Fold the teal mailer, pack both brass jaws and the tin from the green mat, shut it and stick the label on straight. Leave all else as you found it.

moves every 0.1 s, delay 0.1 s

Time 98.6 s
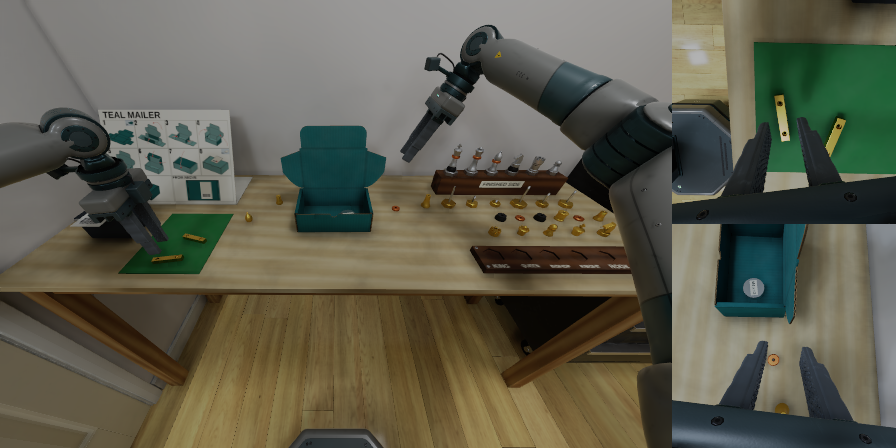C541 R554569404456590505511500599040e614532325 L396602344500600500483500599033e348544274 E500540

L500526499500501500492
L500518499
L501510499500500500492
L501504499501500500492
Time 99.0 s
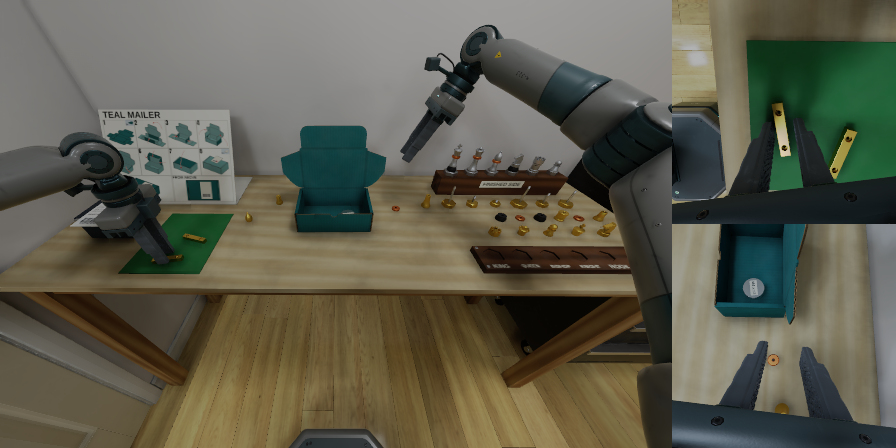C541 R554569404457590505511500599040e614532325 L396612344500600500484500599021e348548274 E500540

L501501499501500500492
L501499500501500500493
L501499500500500500494
hold
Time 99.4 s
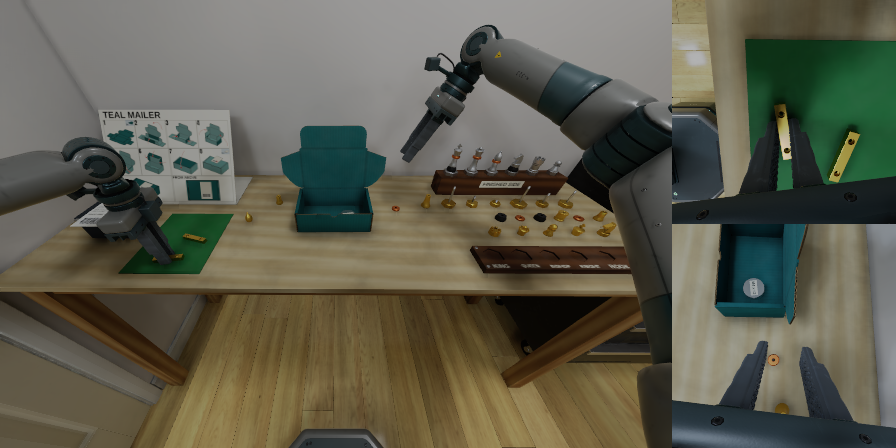C541 R554569404456590505511500599040e614532325 L396613344500600500484500599013e347548274 E500540

hold
hold
L500482499500493500500
L501464499500486500500e503486503
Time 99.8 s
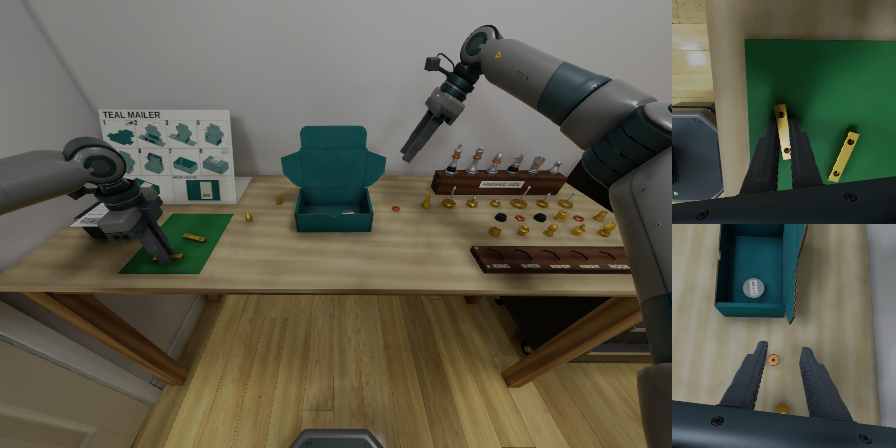C541 R554569404457590505511500599040e614532325 L396613344500600500484500599012e348548274 E500540

L502444500500481500500e505480506
L505436500500479501500e508475510
L516442505500479501500e513475519
L530454511500479501500e519475529
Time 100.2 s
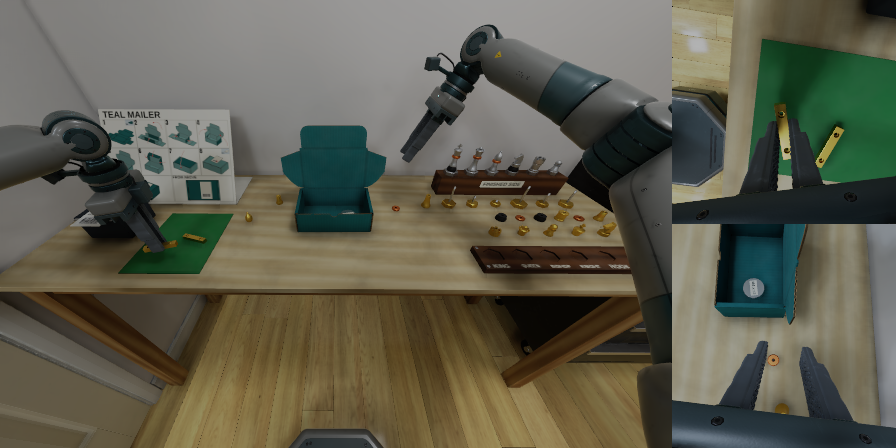C541 R554569404457590505511500599040e614532325 L396599345501600500468500595012e348543275 E500540

L546471519500479500500e526477540
L559484524500479500500
L567492527500478500500
L570496528500478500500
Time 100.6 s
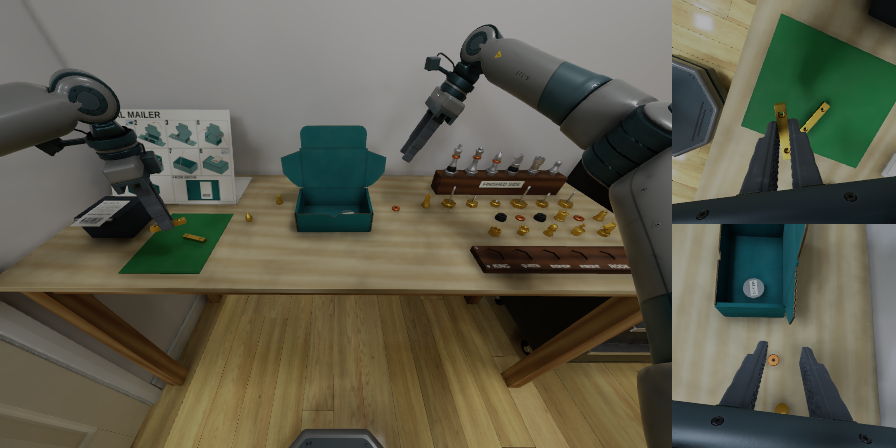C541 R554569404457590505511500599040e614532325 L411587351500600500444500583012e358534289 E500540

L571497529500478500500e547484553
L571497529500479499500e550485551
L571498529501479499500e552487548
L571497529501479499500e556487546
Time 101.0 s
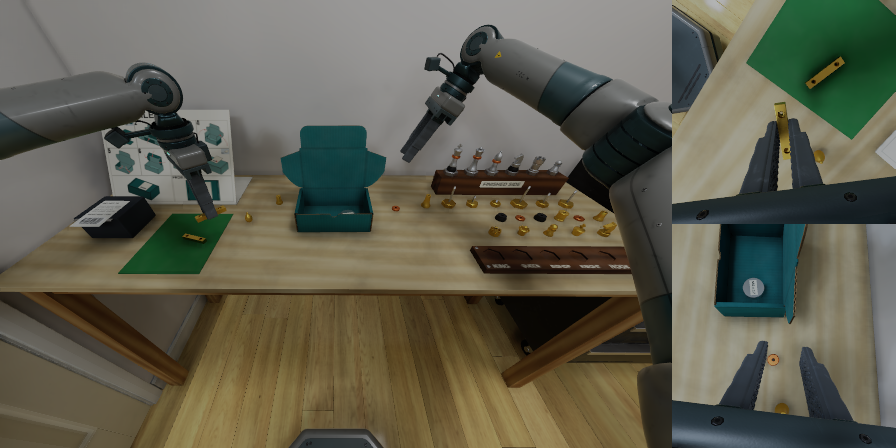C541 R554569404457590505511500599040e614532325 L433587360500600499426500567012e373529305 E500540

L571498529501479500500
L571497529501478500500
L571498529501478500500
L571498529501478500500e567493535
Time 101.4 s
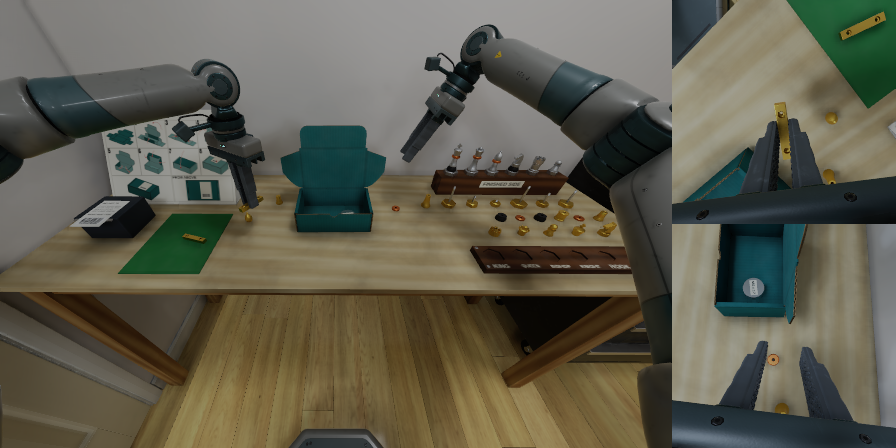C541 R554569404457590505511500599040e614532324 L452586369500600499414500551012e386526316 E500540

L570498528501479499500e569494532
L570498528501479500500e572495528
L570499527501479500500e574499525
L569502527501479500500e575503522
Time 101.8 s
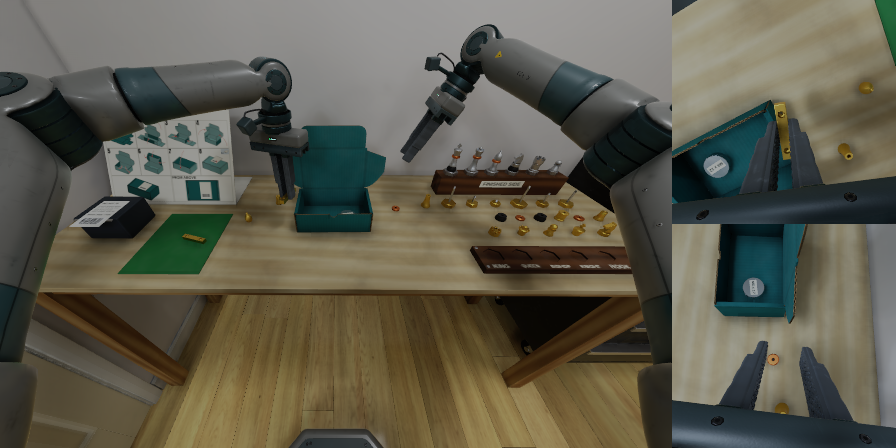C541 R554569404456590505511500599040e614532324 L474586379500600499404500529012e408523326 E500540

L562511523501479499500e568509519
L551519519501480499500e556513514
L532518511501485499500
L515511506
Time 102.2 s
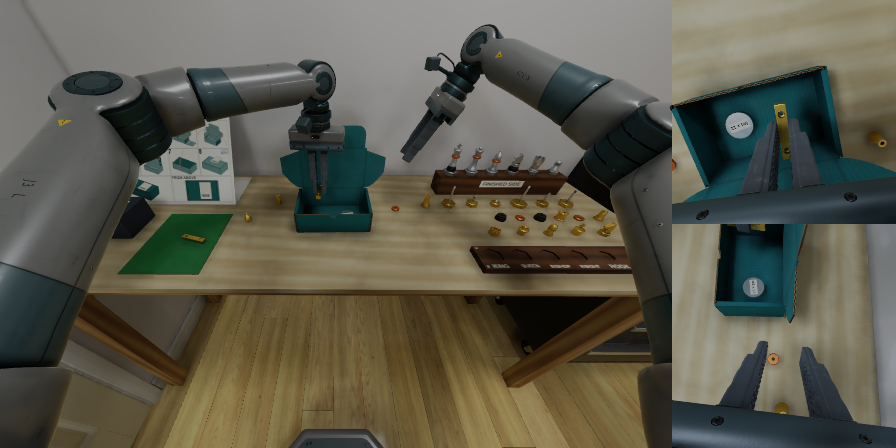C541 R553569404456590505511500599040e613532324 L495589387500600499400500506012e429525332 E500540

hold
hold
hold
hold
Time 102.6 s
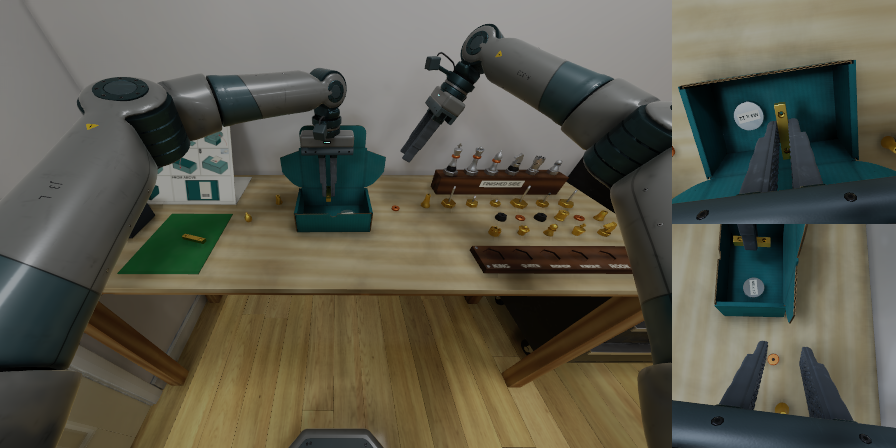C541 R553569404456590505511500599040e614532324 L499592389500600500400500498012e433526333 E500540

hold
hold
L498499498
hold
hold
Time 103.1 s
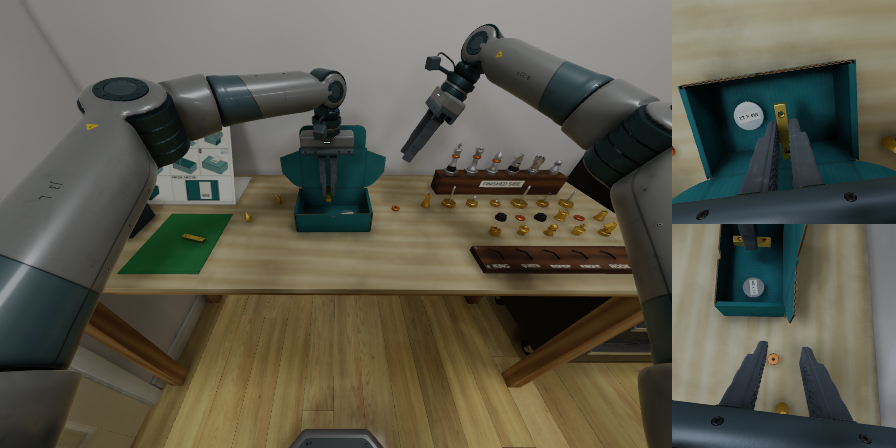C541 R554569404456590505511500599040e614532324 L499592389500600500400500498012e433526333 E500540

hold
hold
L499518499
L498536498
L498549498
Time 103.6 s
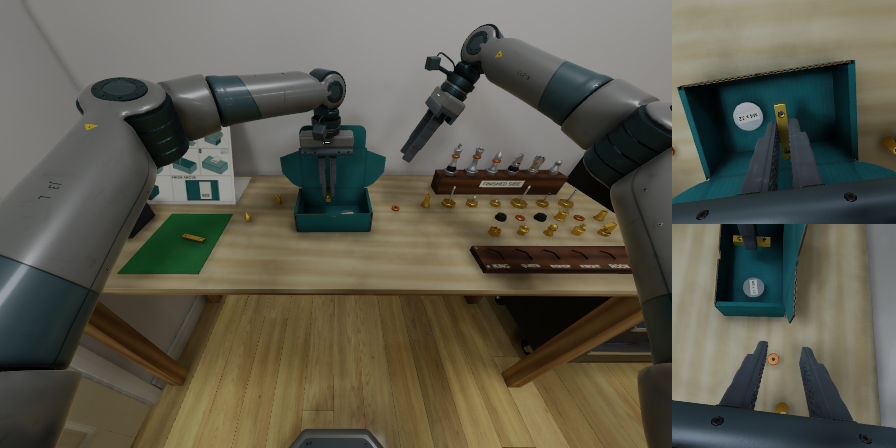C541 R554569404456590505511500599040e613532324 L499593389500600500400500498012e433526333 E500540

L498548499
L499539499
L499529498e502516504
L499518498
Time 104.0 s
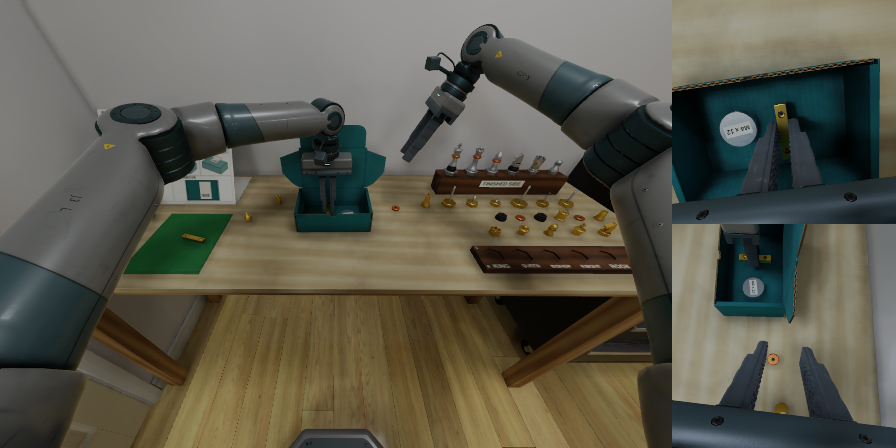C541 R553569404456590504511500599040e614532324 L498609388500600500400500498012e431536335 E500540

L499508499501500500516
hold
L499500499
hold
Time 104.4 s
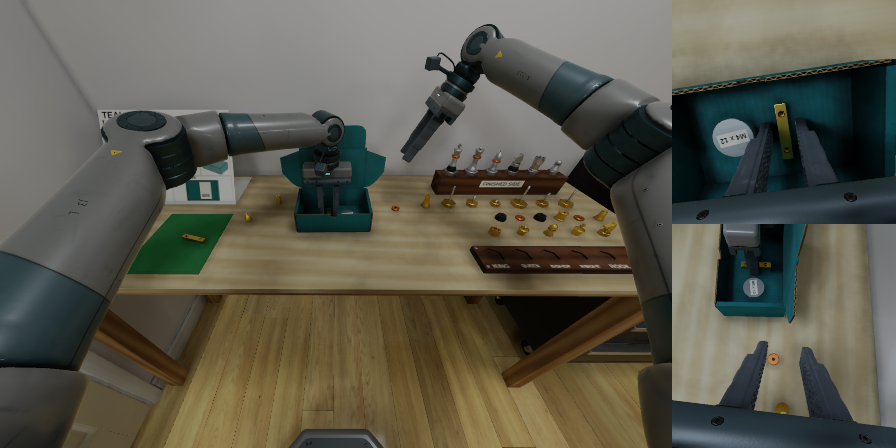C541 R554569404456590505511500599040e614532324 L498613388500600500400500498028e431537336 E500540

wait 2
L499476499500493500500
L499454499500487500500
L498434498500482500500
L494432496500480500500e503464491
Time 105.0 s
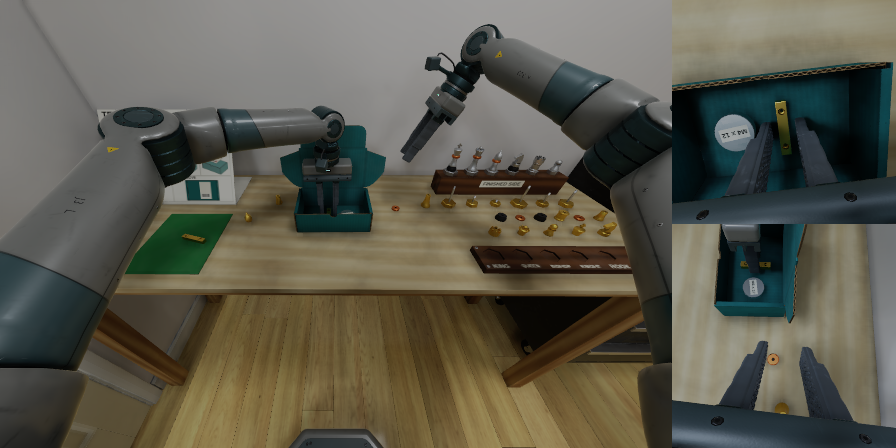C541 R554569404456590504511501599040e614532324 L498608388500600500400500493028e431534335 E500540

L480444493500479500500e490468490
L463460491500479500500e473475488
L445477487499479500500e454485486
L434488484499479500500
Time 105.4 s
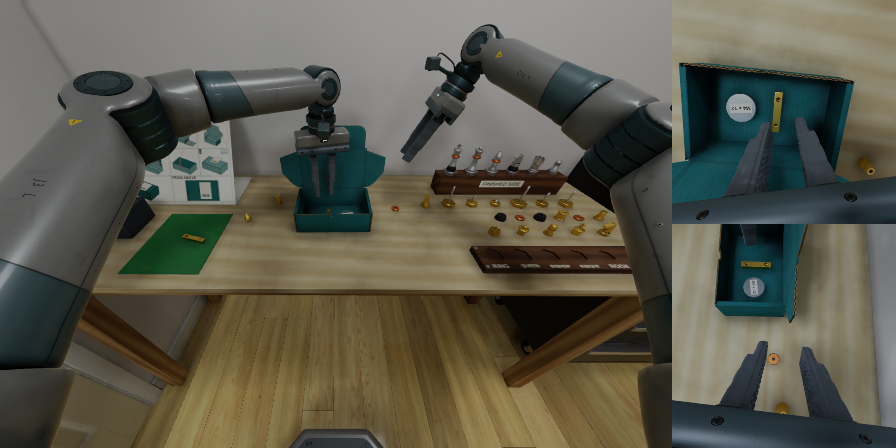C541 R553569404456590505511500599040e613532324 L494589387500600501404500471028e428523332 E500540

L429495482500479500500
L428499480500479500503
L428501479500479500500e439500475
L428502479499479500500e442501473
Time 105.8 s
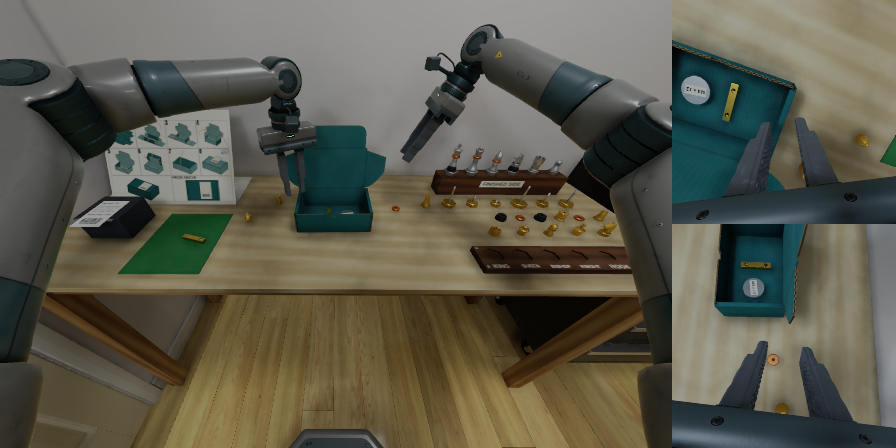C541 R554569404456590505511500599040e614532324 L473586382500600501414500450031e409521325 E500540

L428503479499479500500e445502471
L428504479499479500500e446505469
L428504479500479500500e448507467
L428504478500479500500e451507466
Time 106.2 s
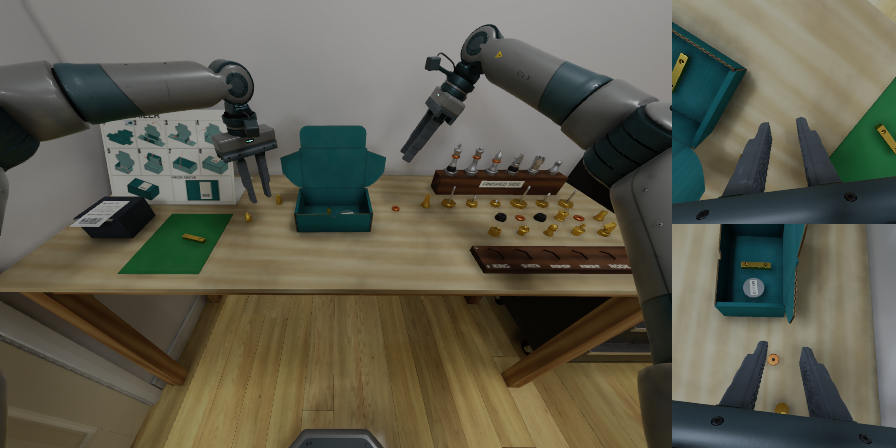C541 R554569404456590505511500599040e614532324 L450587376500600500428500431031e389521315 E500540

L429503478500480501500
L429503478499480501500
L429503478499479500500
L430505480499479500500
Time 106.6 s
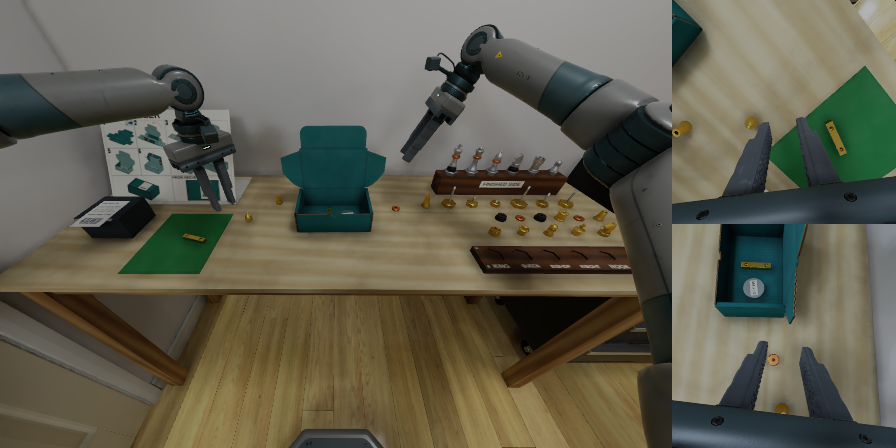C541 R554569404456590505511500599040e614532325 L428589369500600500445500417031e373523303 E500540

L440515482500479500500
L454524485500480501500e477515477
L472523490500486501500
L486513495500492501500
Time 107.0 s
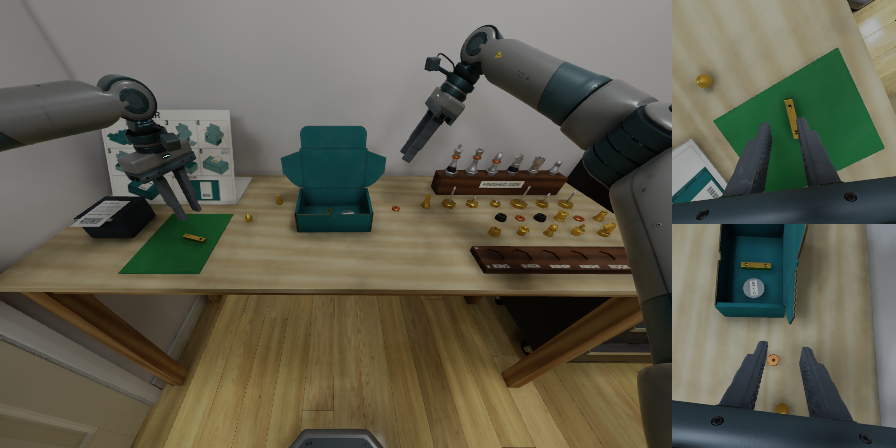C541 R554569404456590505511500599040e614532325 L406594363500600500468500405031e360529290 E500540

L496504498
L500500499
hold
hold
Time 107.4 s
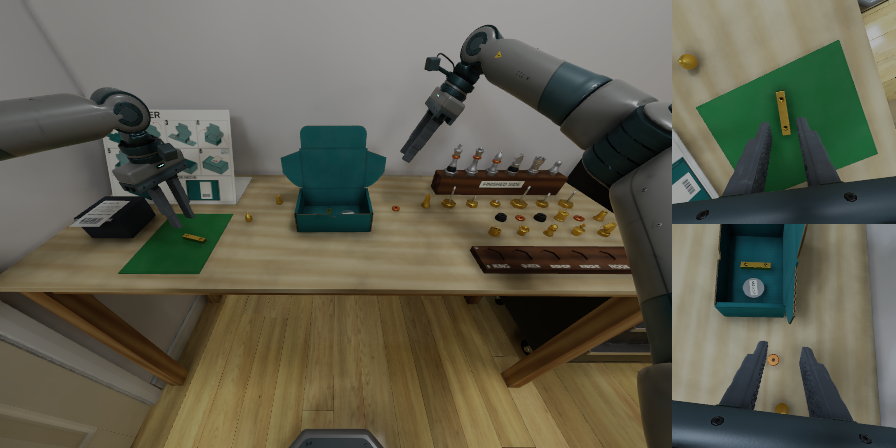C541 R554569404456590505511500599040e614532325 L404597363500600500472500404031e359530290 E500540

hold
hold
L502499499
hold
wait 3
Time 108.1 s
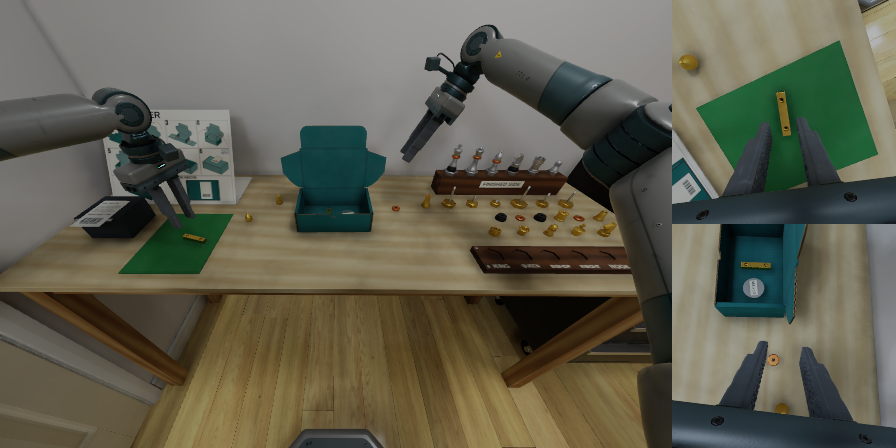C541 R554569404456590505511500599040e614532325 L404597363500600500472500404031e360530290 E500540

L501511499
L500523499
L500532499
L500533499500500499500
L500530499
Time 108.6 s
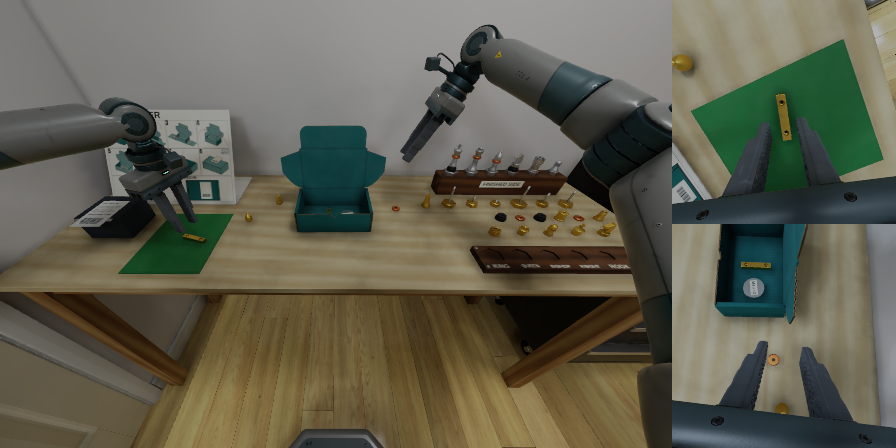C541 R554569404456590505511500599040e614532325 L404602363499600500472500404031e359532290 E500540

L500526499500500499492
L501518499
L501511499
L501504499500500500492
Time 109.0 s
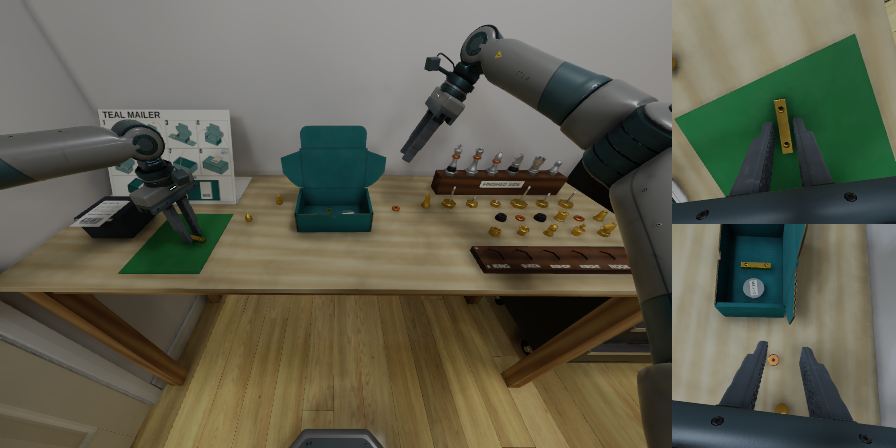C541 R554569404457590505511500599040e614532325 L404611363500600500472500404023e359536291 E500540

hold
L501499499500500501493
Le503497503
hold
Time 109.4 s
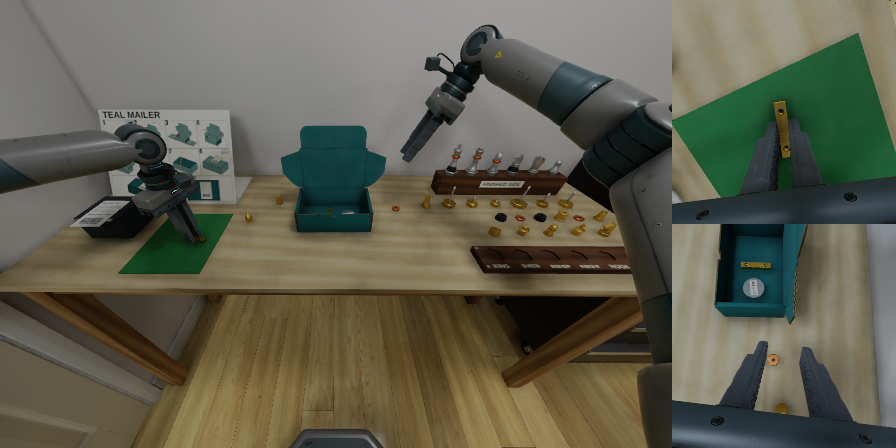C541 R554569404456590505511500599040e614532325 L404613363500600499472500404012e359537291 E500540

hold
L501499499500500500495
hold
L500490499500503500500
L500473499501510500500
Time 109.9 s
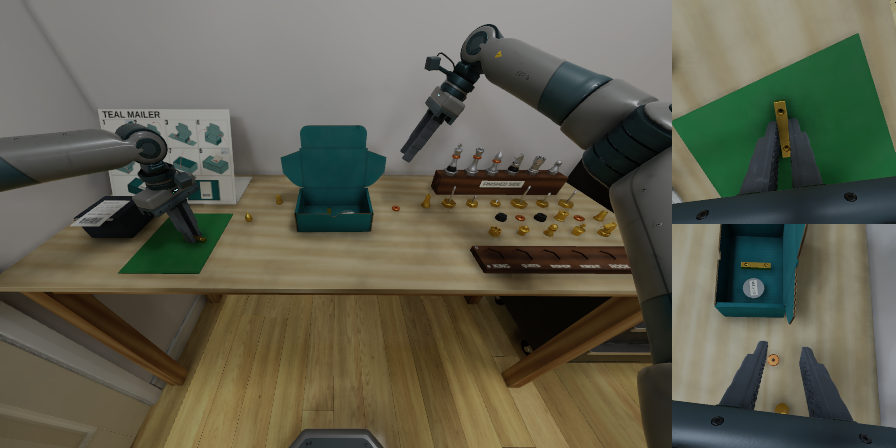C541 R554569404457590505511500599040e614532325 L404612363500600499472499404013e359536291 E500540

L501454499501517500500
L503439499500521500500e506477500
L511438501500523500500e512475507
L524447506500523500500e519475515
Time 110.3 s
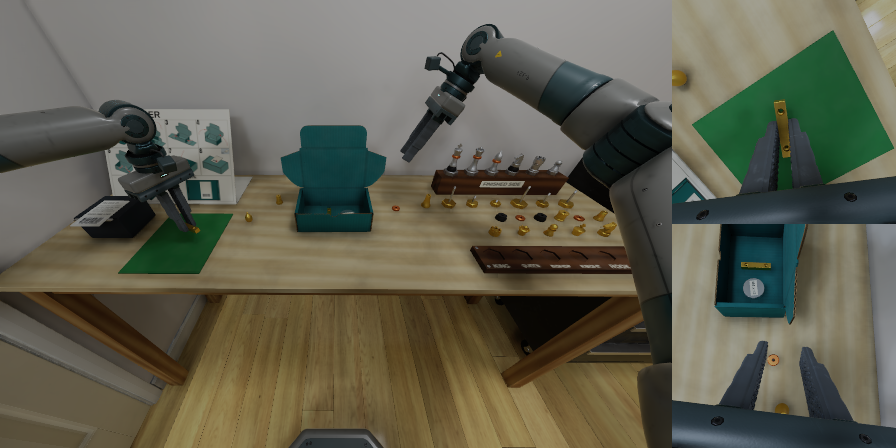C541 R554569404457590505511500599040e614532325 L405599363500600500456500410012e359533290 E500540

L540463510500523500500e526480525
L555478515500523500500e535483535
L566489517500523500500
L572495519500523500500
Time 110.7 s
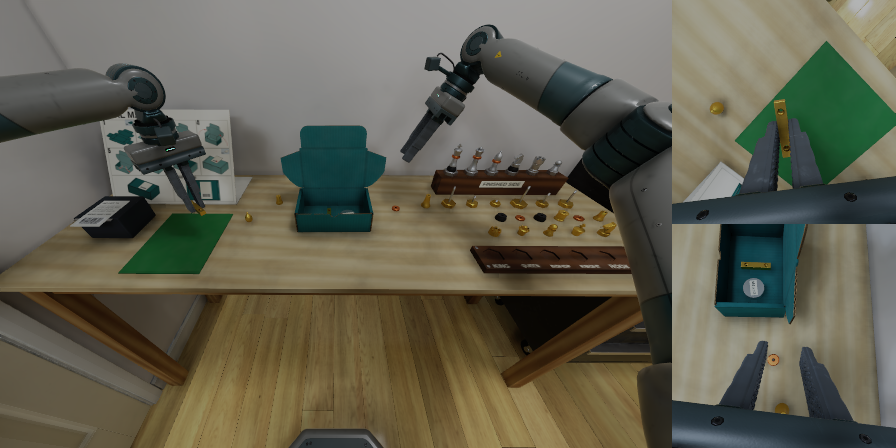C541 R554569404457590505511500599040e614532325 L417587367500600500435500424012e365525296 E500540

L574497519500523500500
L575497519500523500500e553493543
L575497519500523500500e556494541
L575497519501523500500e558495538
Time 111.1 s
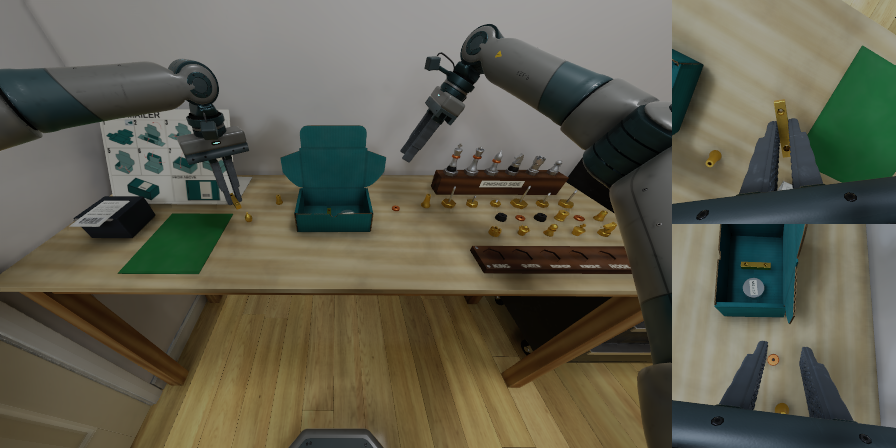C541 R554569404457590505511500599040e614532324 L440587373500600499418499443012e380522309 E500540

L574497519501523499500e560499537
L574498519501523499500e562501534
L573498520500523499500e565503532
L573498521501523500500e569505530
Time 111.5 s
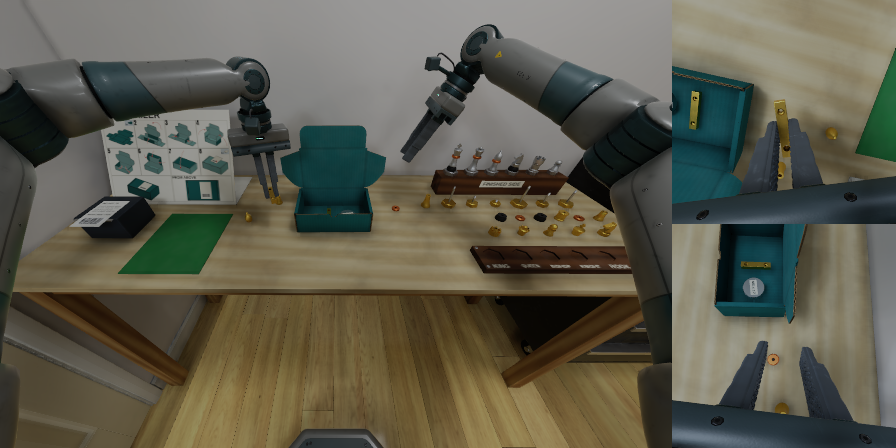C541 R554569404456590505511500599040e614532324 L466586380500600499405500469012e403521323 E500540

L567505521501523500500e566510527
L558516520501523500500e559517523
L541520515501519499500e543517517
L523516509e525514510
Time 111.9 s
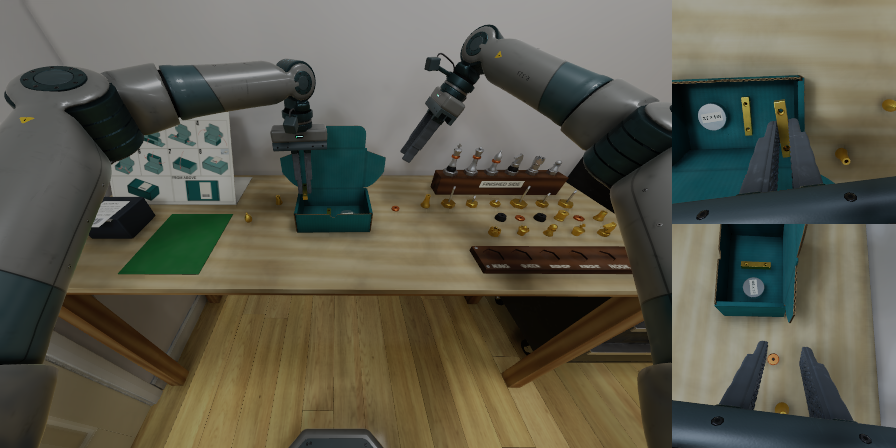C541 R553569404456590505511500599040e613532324 L484589387499600499400499491012e418523329 E500540

L509507503501506499500
hold
hold
hold
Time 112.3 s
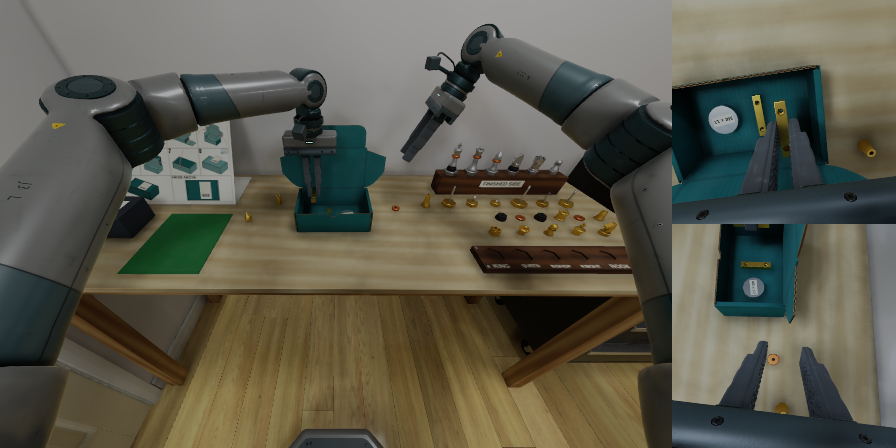C541 R554569404456590505511500599040e614532324 L488592388500600500400500499012e424525332 E500540

hold
hold
L498499499
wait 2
L498517499
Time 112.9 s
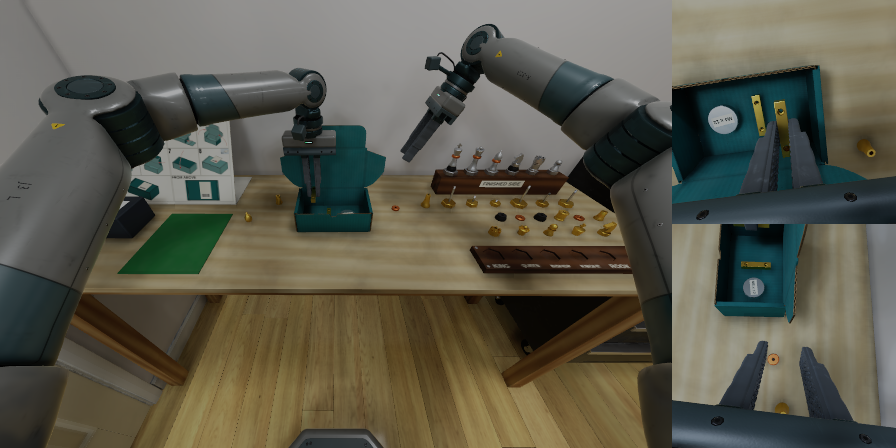C541 R554569404456590505511500599040e614532324 L488592388500600500400500499012e424525332 E500540

L498535499
L497549498
L498549499
L498540499e501522506
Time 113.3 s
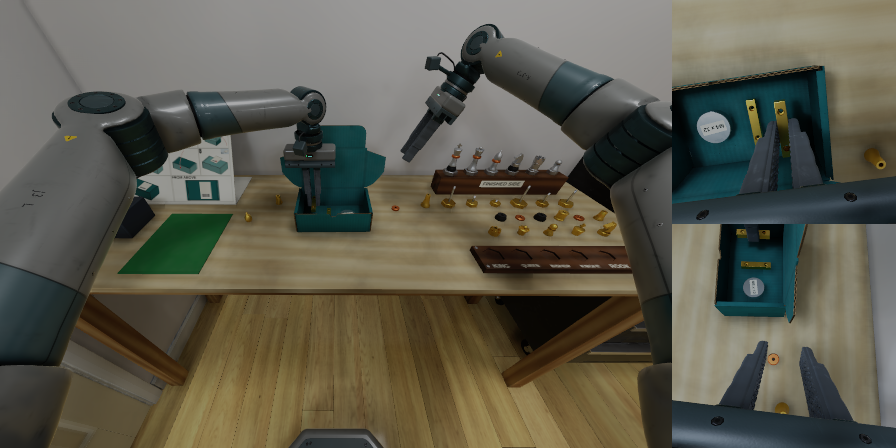C541 R554569404456590505511500599040e614532324 L487604388500600500400500498012e422532333 E500540

L499530498
L499517498
L500508498500500500516
hold
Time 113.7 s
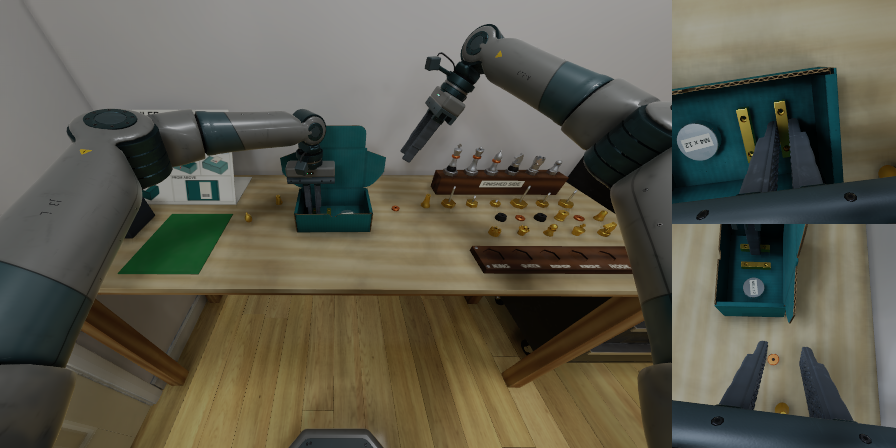C541 R554569404456590505511500599040e614532324 L487612388500600500400500499028e422536334 E500540

L500500499
hold
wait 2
L499485499502507499500
L499470499503515498500
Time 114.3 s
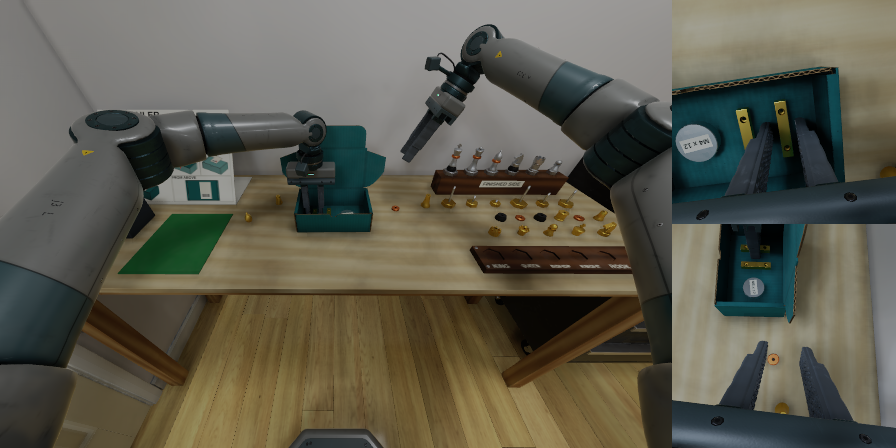C541 R554569404456590505511500599040e614532324 L488613388500600500400500499028e422536334 E500540

L499457499505522497500
L498454498505525496500
L496455498505526496500e486483492
L493457498505526496500
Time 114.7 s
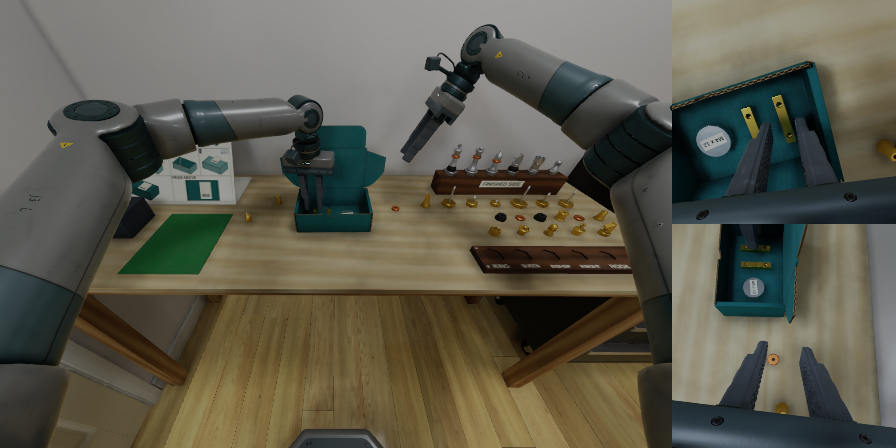C541 R553569404456590505511500599040e614532324 L487602388503600504402502518028e419532332 E500540

L489459497504526496500
L484461496504525496503
L478464494504525496500
L473468492505525496500
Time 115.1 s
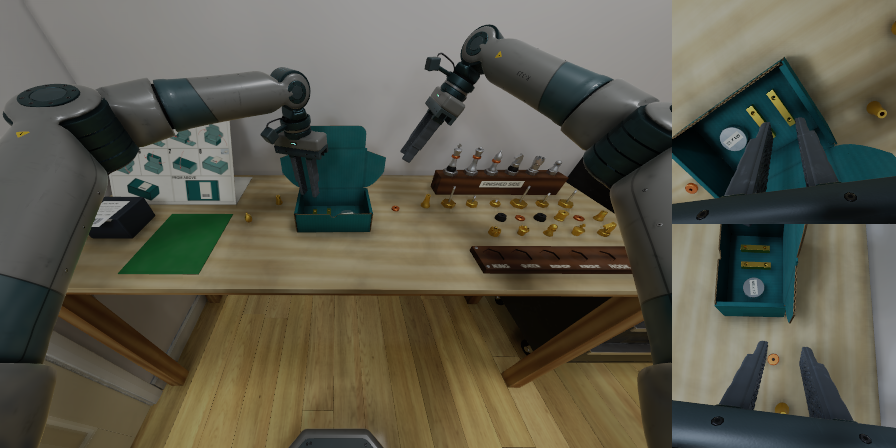C541 R554569404456590505511500599040e614532324 L484588388510599507412505548031e410526328 E500540

L468470491505526496500
L466472492505526496503e466497484
L465474494504526496500
R499499499 L468476498504526496500
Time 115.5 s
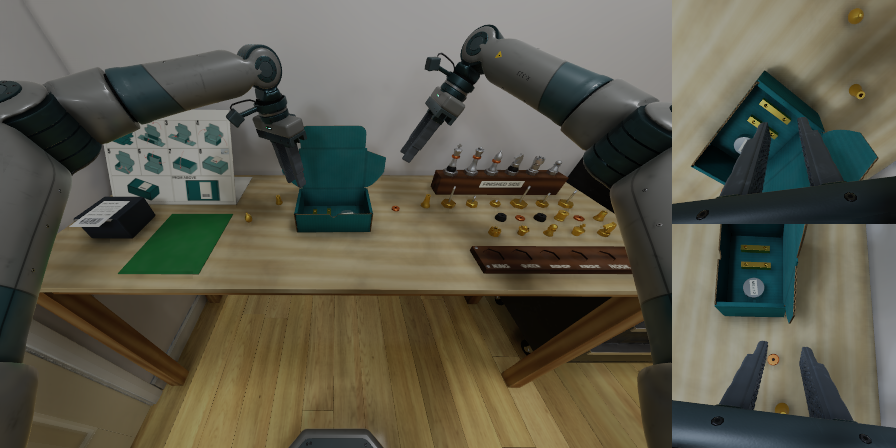C541 R554569404456590505511500599040e614532324 L474578385516598509430505571034e399525323 E500540

R493500499 L472480505504526496500
R486501498500501500500 L477483514505525496504
R480502498 L483488525505525496500
R478502498 L489491532505525496500
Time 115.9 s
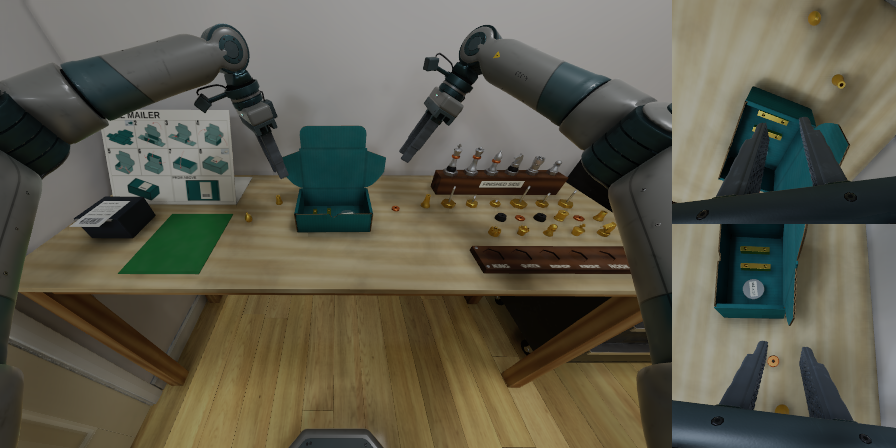C541 R551570404456590505512500599040e613532325 L466572388523597508453504588038e394527321 E500540

R478502498501501500500 L493494539505526496500
R479502498 L495495540505525496500
R484501497 L497497530504518498500
hold
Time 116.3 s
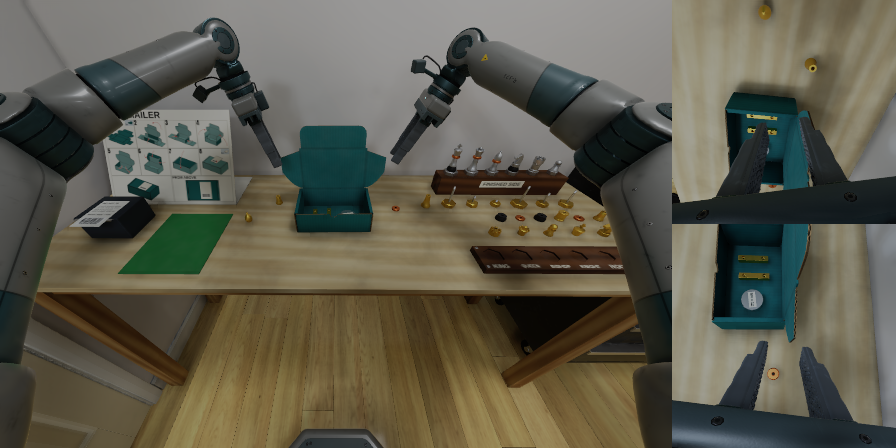C541 R544571404457590506513500599040e611532326 L463570400530595505479502598038e402530326 E500540

hold
R499498498 L500499500
hold
hold
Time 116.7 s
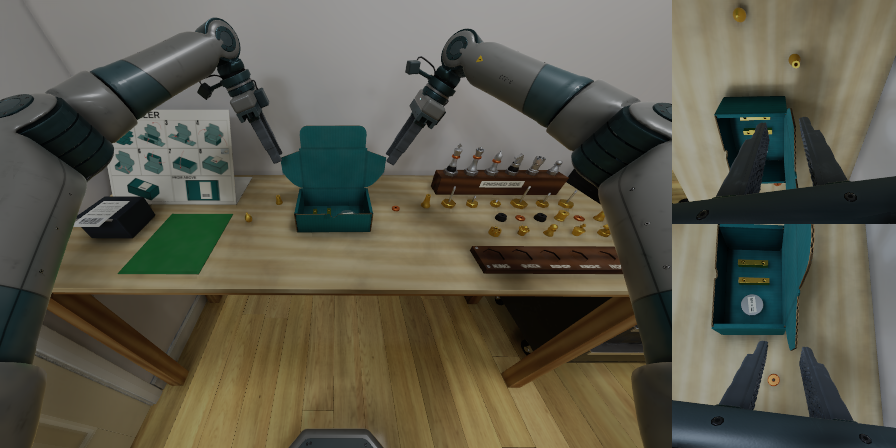C541 R543571403457590506513500599040e611532326 L463570402530595505484500599038e404530326 E500540

hold
hold
L501499498
hold
hold
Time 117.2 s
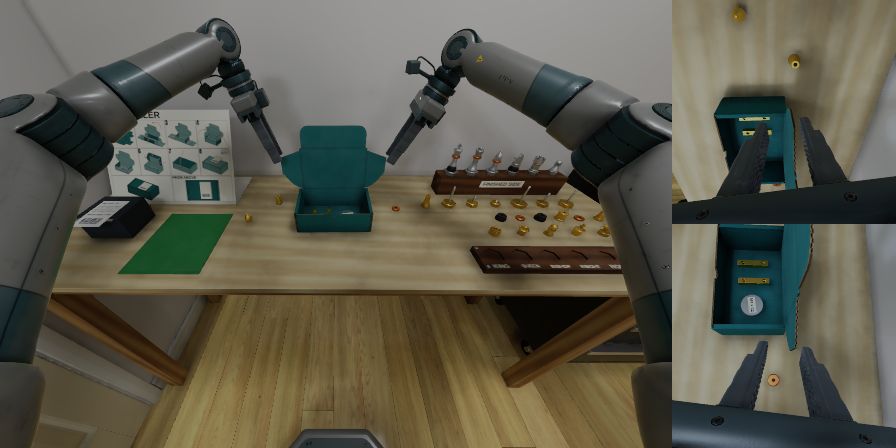C541 R543571403456590506513500599040e611532326 L463570403530595505484500599038e404530326 E500540

R496507499500500500497e495502503 L504509499e503504502
R491516500500500500496 L507518499500500499497e502508503
R487524500 L510526500
R487526500 L510527500500501499500
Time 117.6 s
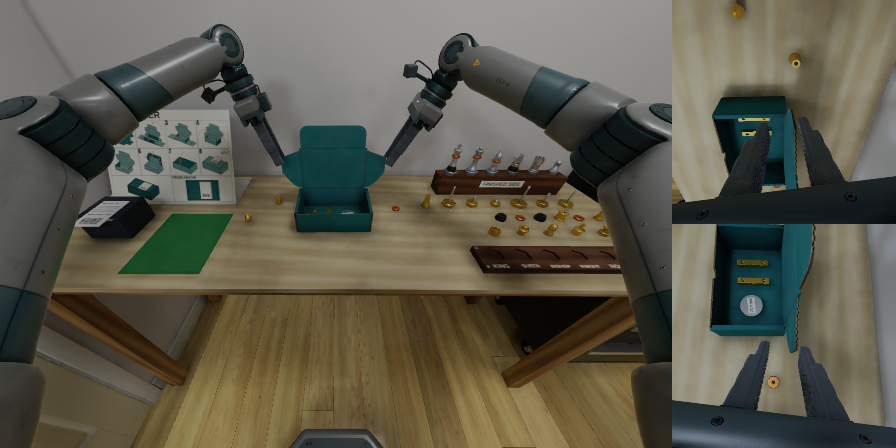C541 R541575404457590506513500599036e610533327 L465574403531595505484500599035e404531327 E500540

R490518500 L508520500
hold
R498502499500500500500 L502503498500500500500
R500500498500500500464 L500499498500500500465
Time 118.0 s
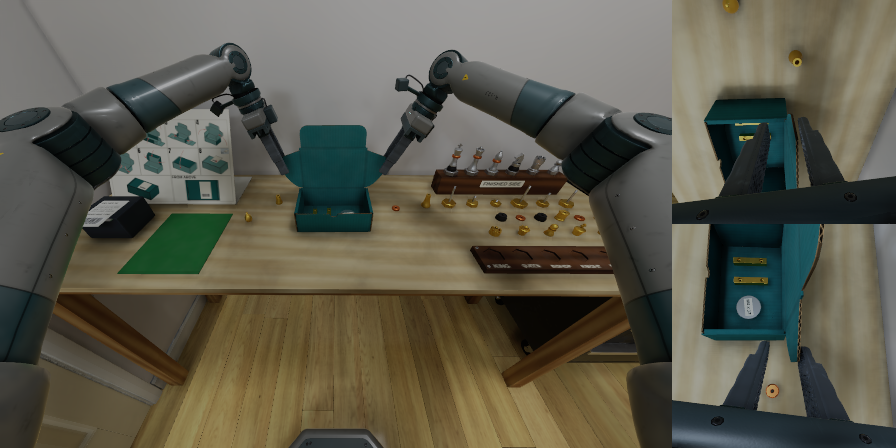C541 R538579404457590506513500599036e610535327 L467580403531595505485500599035e404534327 E500540

hold
R500500499
R500499499
hold
